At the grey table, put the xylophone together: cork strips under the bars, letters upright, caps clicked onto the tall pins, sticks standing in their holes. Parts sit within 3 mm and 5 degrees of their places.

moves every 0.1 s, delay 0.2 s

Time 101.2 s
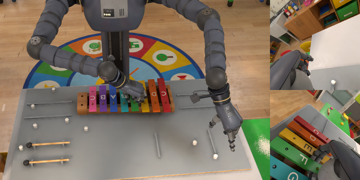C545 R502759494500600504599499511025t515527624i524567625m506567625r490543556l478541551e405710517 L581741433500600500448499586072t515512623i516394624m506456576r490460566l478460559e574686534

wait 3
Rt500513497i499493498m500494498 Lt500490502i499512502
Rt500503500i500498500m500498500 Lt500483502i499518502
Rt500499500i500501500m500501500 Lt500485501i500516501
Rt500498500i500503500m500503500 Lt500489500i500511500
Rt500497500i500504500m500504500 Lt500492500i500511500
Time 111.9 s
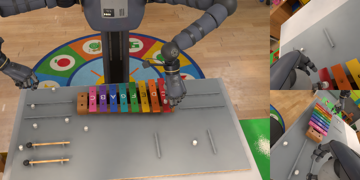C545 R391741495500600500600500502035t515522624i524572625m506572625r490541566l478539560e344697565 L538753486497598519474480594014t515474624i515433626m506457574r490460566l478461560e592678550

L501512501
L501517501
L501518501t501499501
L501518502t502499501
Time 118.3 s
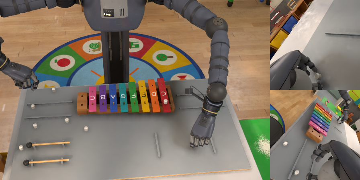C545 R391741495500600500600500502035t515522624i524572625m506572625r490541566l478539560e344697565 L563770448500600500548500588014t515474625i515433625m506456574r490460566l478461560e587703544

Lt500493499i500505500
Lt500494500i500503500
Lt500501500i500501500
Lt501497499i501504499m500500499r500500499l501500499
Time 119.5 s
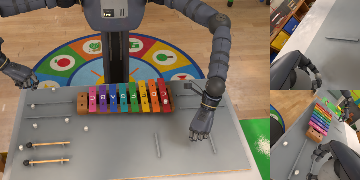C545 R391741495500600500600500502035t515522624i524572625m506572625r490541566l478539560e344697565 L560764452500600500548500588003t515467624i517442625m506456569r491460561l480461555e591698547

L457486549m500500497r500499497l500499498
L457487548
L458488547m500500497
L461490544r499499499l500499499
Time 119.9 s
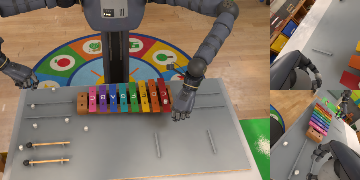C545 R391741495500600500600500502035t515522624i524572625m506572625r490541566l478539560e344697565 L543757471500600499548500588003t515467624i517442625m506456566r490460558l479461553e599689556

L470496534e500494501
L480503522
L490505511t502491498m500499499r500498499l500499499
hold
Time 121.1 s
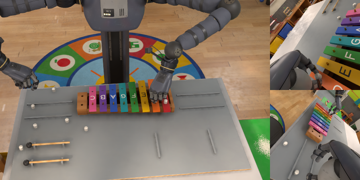C545 R391741495500600500600500502035t515522624i524572625m506572625r490541566l478539560e344697565 L524756491500600500548500588003t515467624i517442625m507455563r490457556l478458551e600687558

hold
hold
hold
Lt501495499i500505499
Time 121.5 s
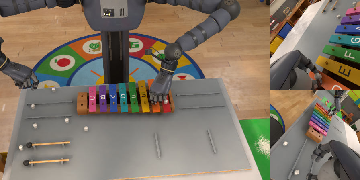C545 R391741495500600500600500502035t515522624i524572625m506572625r490541566l478539560e344697565 L524757491500600500548500588003t515467624i517442625m507455563r490457556l478458551e600688557

Lt500499500i500499500
Lt500502500i500498500
Lt500503500i500497500
Lt500504500i500497500
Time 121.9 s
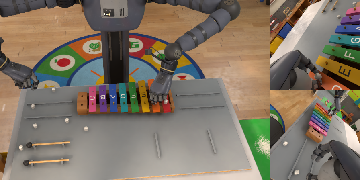C545 R391741495500600500600500502035t515522624i524572625m506572625r490541566l478539560e344697565 L524757491500600500548500588005t515468625i516441626m507455563r490457556l478458551e600688557

Lt500506500i499493500m500500502r500501502l500501501
Lt500504500i499492500m500503504r500503503l501503503
Lm500500505r500502506l501502505
Li499498500m500502505r500501504l500501504
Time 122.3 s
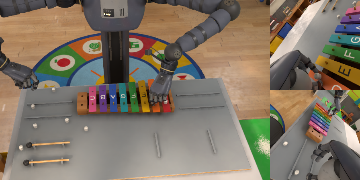C545 R391741495500600500600500502035t515522624i524572625m506572625r490541566l478539560e344697565 L524757491500600500548500588012t515473625i516436626m507455564r490458557l478459551e600688557

Lm500500506
L500497500m500500506r500499504l500499503
L500492501i500501500
L499489497503500499500m500500502l501500502
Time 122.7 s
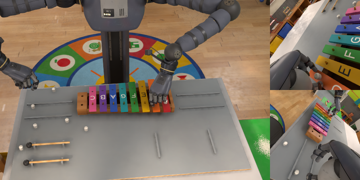C545 R391741495500600500600500502035t515522624i524572625m506572625r490541566l478539560e344697565 L524757491500600500548500588014t515474624i515432626m507457570r490459561l478461556e600688557

L496490490508500497500m500500501r500500502l500500501
L494494484510500497500r500501501l500501501
L493499484511500497500
L495503489508500498500e484492484
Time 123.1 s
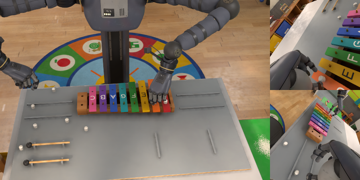C545 R391741495500600500600500502035t515522624i524572625m506572625r490541566l478539560e344697565 L523753489502600507548493587014t515474624i515432626m507457573r490459565l478460558e598685555

L498505495l501500501e491494492
L500507499e498500498
L501509501500500500500
L501512501
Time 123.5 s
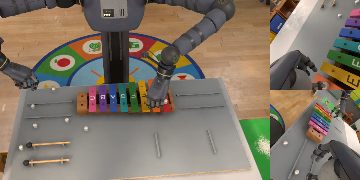C545 R391741495500600500600500502035t515522624i524572625m506572625r490541566l478539560e344698565 L522754485504599516548484586014t515474624i515432626m507457574r490460566l479461559e591683548

L500517501
L501519501
Lt502498500
Lt502497500
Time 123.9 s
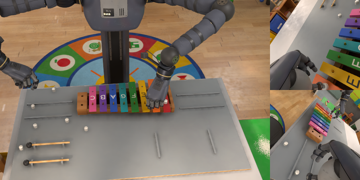C545 R391741495500600499600500502035t515522624i524572625m506572625r490541566l478539560e344697565 L521754485504599516548484586016t513476624i515432626m507457574r490460566l479461560e591684547

hold
Lt503496501
hold
L502515503
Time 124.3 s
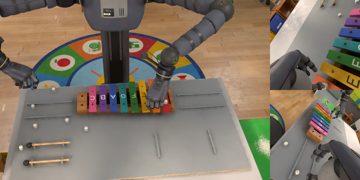C545 R391741495500600500600500502035t515522624i524572625m506572625r490541566l478539560e344697565 L521754484505599516548483586015t514475624i515432626m507457574r490460566l479461560e591684547

L502509503
L502504502t504497500
L502500501
L502496504497500501500
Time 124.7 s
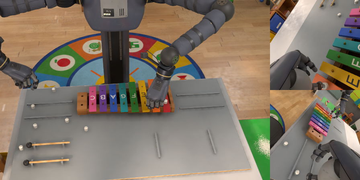C545 R391741495500600500600500502035t515522624i524572625m506572625r490541566l478539560e344697565 L521754485505598517548483586014t514474625i515432626m507457574r490460566l479461560e591684547

L504495512491500502500
L506497518487500503500t499501500
L507504517489500504500t498502500
L504510511493500503500
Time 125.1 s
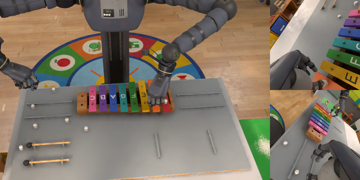C545 R391741495500600500600500502035t515522624i524572625m506572625r490541566l478539560e344698565 L523752488504600509548490587012t517472625i515432626m507457574r490460566l479461560e594683551

L501514505e503504504
L500513501
L500508500
hold
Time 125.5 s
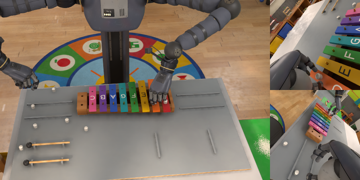C545 R391741495500600500600500502035t515522624i524572625m506572625r490541566l478539560e344697565 L524756491500600500548499588014t515474625i515432626m507457574r490460566l479461560e599686557

hold
hold
Lt499494500i500506500
hold
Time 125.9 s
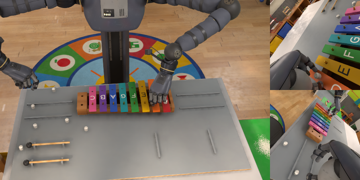C545 R391741495500600500600500502035t515522624i524572625m506572625r490541566l478539560e344698565 L524757492500600500548499588014t515474625i515432626m507457574r490460566l479461560e599687557

Lt500494500i500506500
Lt500495500i500506500
R500501500 Lt500495500i501506500
Lt500498499i500503499
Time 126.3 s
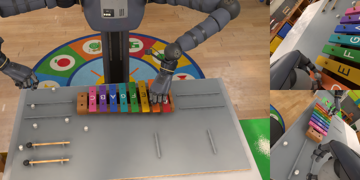C545 R391741495500600500600500502035t515522624i524572625m506572625r490541566l478539560e344698565 L524757491500600501548499588005t515468625i515438626m507457574r490460566l479461560e599687557

L500501500t501498499i501503499m500500499r500500499l500500498
L500499500m500500498r500500498
L500498500m500500497r500500497l500500498
Lt500498499i500503499l500500498
hold
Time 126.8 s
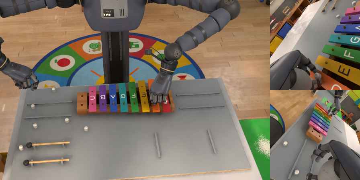C545 R391741495500600500600500502035t515522624i524572625m506572625r490541566l478539560e344698565 L524757491500600501548499588004t515467624i516440626m507456573r490460565l479461558e599687557

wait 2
Ri500501500
Rt500495501i499507502m500494497
Rt500484502i497519502m499479483
Rt500473500i495527500m499474466
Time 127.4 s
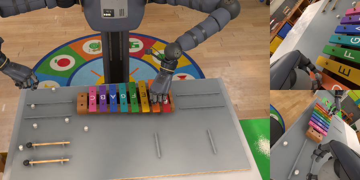C545 R391741495500600500600500502035t515522624i524572625m506572625r490541566l478539560e344698565 L524757491500600501548499588004t515467624i515440626m507456571r490460563l479461557e599687557

Rt500472498i495526497m500479458
Rt500480497i494516497
Ri496507498m501497485
Rm501499494
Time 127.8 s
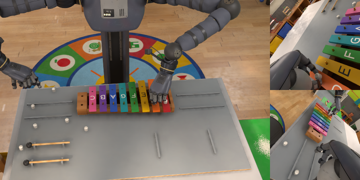C545 R391741495500600500600500502064t515494625i519601625m505544586r490541566l478539560e344698565 L524756491500600501548499588004t515467624i515440626m507456571r490460563l479461557e599687557

Rm501500495
R500503500t500505501i499494501 L501498500i500502499
R500508500t500511501i499488501 L505489501t500499500i500501500
R500513501t500513501i500488501 L513482501t500501500i500499500
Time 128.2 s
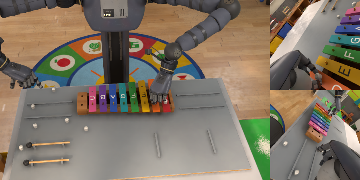C545 R391741495500600500600500502071t515488623i515605624m506543575r490541566l478539560e344698565 L524756491500600501548499588004t515467624i515440626m507456571r490460563l479461557e599687557

R500514501t500513500i500488500 L530481503t500504500i500496500
R501516501t500512500i500488500 L546483504t500507500i500492500m500500502r500500502l500500502
R501522500t500513500i500488500 L557485505i499493500e523498544
R501526500t500513500i500488500 L560487504e519500542
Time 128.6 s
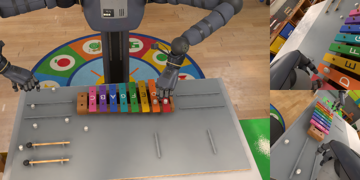C545 R390746495500600500600500502048t515503624i515589625m507543574r490541566l478539560e344698565 L533749492500600500548500588006t515469624i516438626m507457571r490460563l479461557e603684563

R500529500t500511500i500488500 L560487503500500500500m499500502r500500502l500500501e516504540
R500527500t500510500i500488500 L559488504l500500501e512507535
R500522500t500509500i500495500 L557490504e509506531
R500516500t500507500i500495500 L552493504e506503525
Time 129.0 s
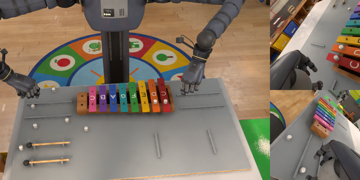C545 R391757495500600500600500502026t515518624i515574625m507543574r490541566l478539560e344700565 L558742494500600500548500588014t515473624i515432626m506457573r490460565l478461559e611685580

R500513500t501502499i501494499 L538499503e503502514
R500512500t500499500i500499500 L523504501e502503508
Rt500503499i500497499 L510505500
Rt501512498i501491498m500500498r500500498l501500498 L503503500
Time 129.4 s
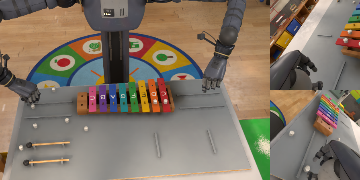C545 R391763495500600500600500502015t515525624i515567625m507543574r490541566l478539560e345702564 L577740496500600500548500588014t515473624i515432626m506457574r490460566l478461559e614687591

Rt500502500i500500501m499500500r500499500l501500500
Rt500505499i500495499m500500499r500500499l500500499
Rt499495501i499506501m500500501r500500501l500500501
R500502500
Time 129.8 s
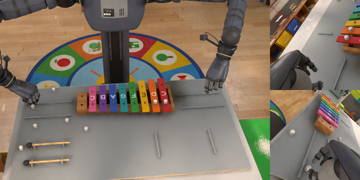C545 R391764495500600500600500502008t516530623i516563625m506543573r490540565l479539559e345702564 L579741496500600500548500588014t515473624i515432626m506457574r490460566l478461559e614688592

R500507500
R500515500
R500516500
R500513500
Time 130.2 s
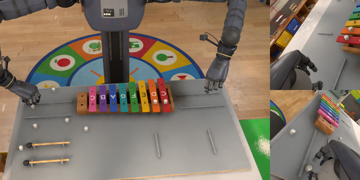C545 R391766495500600500600500502013t515527624i515567625m507543574r490540566l479539559e345703564 L579741496500600500548500588014t515473624i515432626m506457574r490460566l478461559e614688592

R499508500
hold
hold
Rt500501500i500499500
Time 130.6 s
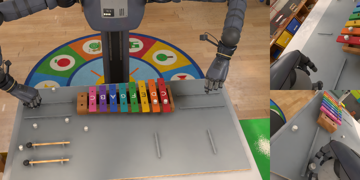C545 R391770495500600500600500502014t515527624i515567625m507543574r490540566l479539559e345704563 L579741496500600500548500588014t515473624i515432626m506457574r490460566l478461559e614688592

Rt500509500i500491500
Rt500503500i500497500
Rt501507498i501492498m500500498r500500498l500500498
Rt501510498i501490497m500500497r500500497l501500497
Ri501491498m500500497
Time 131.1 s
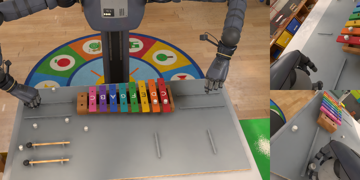C545 R391770495500600500600500502006t515532624i515563626m507543574r490540566l479539559e345704564 L579741496500600500548500588014t515473624i515432626m506457574r490460566l478461559e614688592

Rm500500497r500500497l501501497
R502494500m500500497r500500497
R504485500t500508497i501491497m500500497l500500498
R518480498500503500500t501509497m500500497r500500497l500500498
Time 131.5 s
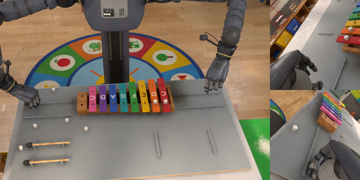C545 R391770495500600500600500502002t515534624i516560625m507543571r490540563l479539557e345704564 L579741496500600500548500588014t515473624i515432626m506457574r490460566l478461559e614688592

R535480496500507500500
R550483495501510500500m500500497r500501497l500501498e505495487
R558486494500511500500
R562488493500511500500m500500497r500501498l500501498
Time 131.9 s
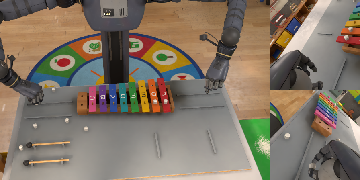C545 R398763494500600500600500497002t515534624i516560625m507544567r490540559l479540554e345703563 L579741496500600500548500588014t515473624i515432626m506457574r490460566l478461559e614688592

R561489494500512500500
R561488494500512500500
R561489494500512499500t500509498m500501498r499501499l500501499
R560489494500512499500e524497467
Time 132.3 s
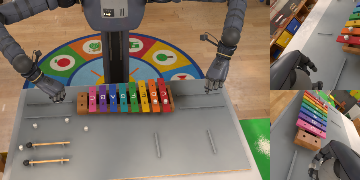C545 R424757491499600500598501481002t515534624i516560625m507544564r490541557l478541552e350703554 L579741496500600500548500588014t515473624i515432626m506457574r490460566l478461559e614688592

R557491494500511499500e528495466
R546496495499509500500
R531504498500506500500
R516505499500504499500
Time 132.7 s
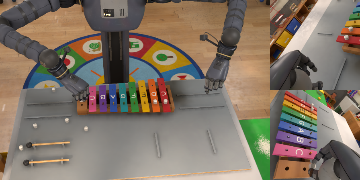C545 R449752489500600500594500465003t515534624i516560625m507545563r490542556l478542551e360703540 L579741496500600500548500588014t515473624i515432626m506457574r490460566l478461559e614688592

hold
hold
hold
R499506501
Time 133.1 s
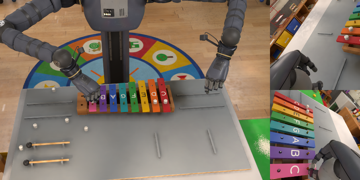C545 R458753488500600500591500459003t515534624i516560625m507545562r490542556l478542551e366704535 L579741496500600500548500588014t515473624i515432626m506457574r490460566l478461559e614688592

R499510501
R499511501
R499509500
hold
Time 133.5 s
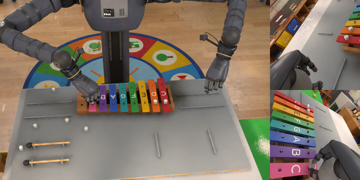C545 R458755489500600500591500459003t515534624i516560625m507545562r490542556l478542551e365704536 L579741496500600500548500588014t515473624i515432626m506457574r490460566l478461559e614688592

R500503500
hold
hold
Rt501507498i501494498r500501500
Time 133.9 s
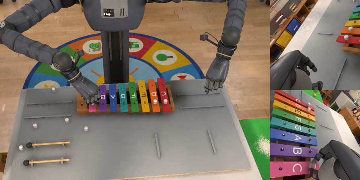C545 R458757489500600500591500459003t515534624i516560625m507545562r490542556l478542551e365705536 L579741496500600500548500588014t515473624i515432626m506457574r490460566l478461559e614688592

Rt500502499i500498499
Rt500499500i500501500r500499500
Rt500498500i500502500r500499500
Rt500497500i500503500
Rt500495500i500504500
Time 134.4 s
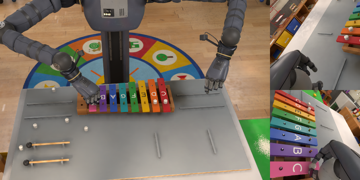C545 R457757489500600500591500459004t515534624i516561625m507545562r490543556l478542551e365705536 L579741496500600500548500588014t515473624i515432626m506457574r490460566l478461559e614688592

Rt500494500i499504500m500499505r500499502l500498504
Rm500499506r500499506l500499503
R500499500m499500506r500499505l501498506
R500495500i500501500m499500504l500500503
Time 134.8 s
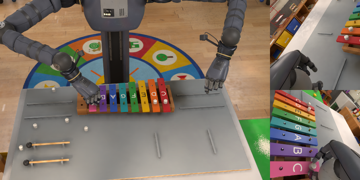C545 R457757489500600500591500459009t515530624i516564625m507545562r490541556l478542551e365706536 L579741496500600500548500588014t515473624i515432626m506457574r490460566l478461559e614688592

R501490500500500501500r500500502l500500503
R507489496501500503500m500500502r500500502l500500502
R513490493503500506500m500500502r500500502
R514496491503500507500m500500502r500500502
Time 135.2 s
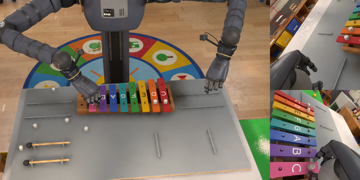C545 R457755489500600500591500459014t514527624i515567625m506543569r490540562l478540556e366705535 L579741496500600500548500588014t515473624i515432626m506457574r490460566l478461559e614688592

R512501492503500506500m500500502r500500502l501500501
R507504496m500500502r500500502
R502506499m500500502
R500509500m500500502r500500501l500499501
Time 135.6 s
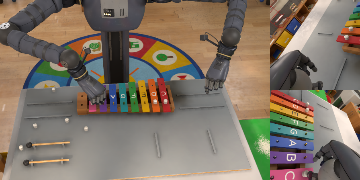C545 R463752485491600504591510459014t514527624i515568625m506543571r490540564l478540558e374702529 L579741496500600500548500588014t515473624i515432626m506457574r490460566l478461559e614688592

R500511500
R500514501
R499518501t501501500
R498519500
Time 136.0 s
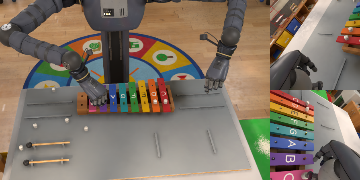C545 R463753485491599504591510459015t514526624i515568625m506543573r490540566l478539559e375703528 L579741496500600500548500588014t515473624i515432626m506457574r490460566l478461559e614688592

Rt502501501
hold
Rt502501502
R497516501t503501501
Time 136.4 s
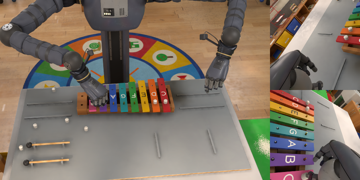C545 R464754485490599504591511459014t514526623i515568625m506543574r490540566l478539560e375703528 L579741496500600500548500588014t515473624i515432626m506457574r490460566l478461559e614688592

R497511501t503501501
R497505501e496496502
R498501501
R499497501t502499501
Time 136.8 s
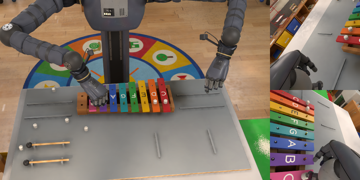C545 R464754485490599505590511459013t514527624i515568625m506543574r490540566l478539560e375703527 L579741496500600500548500588014t515473624i515432626m506457574r490460566l478461559e614688592

R499497502
Rt499499500
R500502501
R500505500
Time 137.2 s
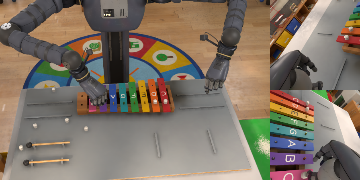C545 R463753485490599505591511459013t517527625i515568625m506543574r490540566l478539560e375702528 L579741496500600500548500588014t515473624i515432626m506457574r490460566l478461559e614688592

R500508500
R499510500
R499514500
R499518500t499501499
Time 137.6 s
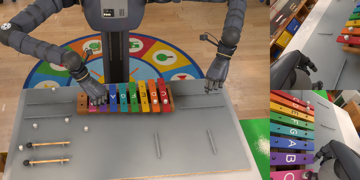C545 R463753485491599505591510459014t516526625i515568625m506543574r490540566l478539560e374702528 L579741496500600500548500588014t515473624i515432626m506457574r490460566l478461559e614688592

hold
R498518500
hold
Rt500503501
